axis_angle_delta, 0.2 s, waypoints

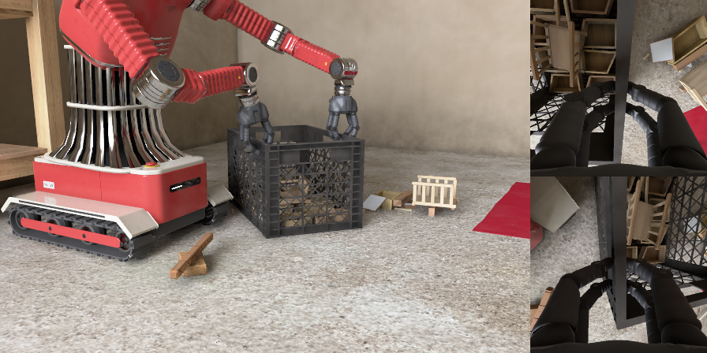R 422 187 273, 5 33 -94, 64 71 29, 7, tips 19 -13 146, 18 10 146, -18 8 146, -18 -15 146. L 583 461 274, 0 0 -100, 67 75 0, 6, tips 18 13 146, 18 -9 145, -18 -10 145, -18 12 146. Camera 1240 -1190 511, -49 85 -20, 86 50 -1

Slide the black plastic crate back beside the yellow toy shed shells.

right position: 0.3 1.9 0.3; rotation: 0.12 0.00 0.99 6.0; gripper: 0.0; thumb: 0.0 2.6 -1.5; index: 0.0 -3.8 -2.6; middle: 0.0 -3.8 -2.8; ring: 0.0 3.9 -2.4
left position: -2.7 3.3 0.2; rotation: 0.00 0.01 1.00 6.0; gripper: 0.0; thumb: 0.0 -2.7 -1.6; index: 0.0 3.6 -2.5; middle: 0.0 3.6 -2.5; ring: 0.0 -3.9 -2.5
